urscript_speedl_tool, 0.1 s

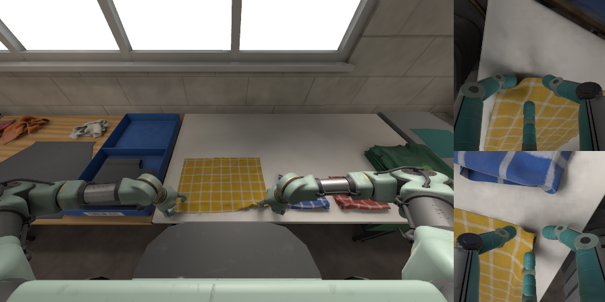R 185 654 264, -8 98 19, -31 16 -94, 42, tips 0 -29 146, 25 14 146, -25 15 146. L -225 653 266, 10 97 22, -79 -6 61, 42, tips 0 29 146, 25 -14 147, -25 -15 147. Base. Head 0 49. Camera 1502, 0 75 66, 100 0 0

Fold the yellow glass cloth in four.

speedl(in_tool([0.009, 0.008, -0.059, 0.00, 0.00, 0.00]), a=5) # right
rq_move(181) # right
set_thumb([0.000, 0.000, 0.000]) # right
set_index([0.000, 0.000, 0.000]) # right
set_middle([0.000, 0.000, 0.000]) # right
speedl(in_tool([0.040, -0.002, -0.056, 0.00, 0.00, 0.00]), a=5) # left
rq_move(179) # left
set_thumb([0.000, 0.000, 0.000]) # left
set_index([0.000, 0.000, 0.000]) # left
set_middle([0.000, 0.000, 0.000]) # left
set_base([0.000, 0.000, 0.00])
set_head([0.00, 0.00])
